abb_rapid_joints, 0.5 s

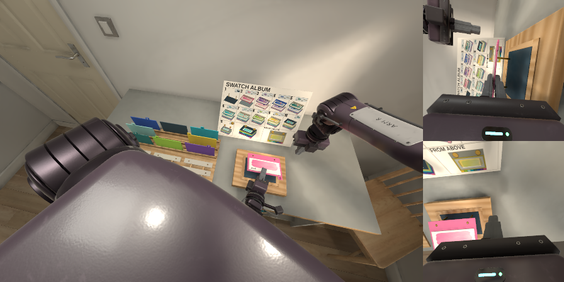R joints 92 1 -126 53 -61 22 121, 595 -59 154, 1 0 -100, 45 -89 0, 0. L joints -6 1 -65 80 75 -5 -75, 435 15 115, 95 19 -23, -22 -10 -97, 5. Torso joints 857. Base. Head 39 58. Camera 109 43 753, 41 33 -85, 62 -78 0
T_ROB_R: MoveAbsJ [91.7,1.0,-126.0,52.9,-60.6,21.7,120.6], vmax, fine, tool0;
T_ROB_R: g_MoveTo 0.0;
T_ROB_L: MoveAbsJ [-5.8,0.8,-64.5,80.3,74.6,-5.3,-75.2], vmax, fine, tool0;
T_ROB_L: g_MoveTo 4.9;
Set_torso [857.0];
Set_base [0.0,0.0,0.0];
Set_head [38.6,58.1];

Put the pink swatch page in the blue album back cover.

T_ROB_L: MoveAbsJ [-7.7,-0.9,-61.1,77.9,71.7,-1.8,-74.5], vmax, fine, tool0;
T_ROB_L: g_MoveTo 0.0;
Set_base [-0.1,0.0,0.0];
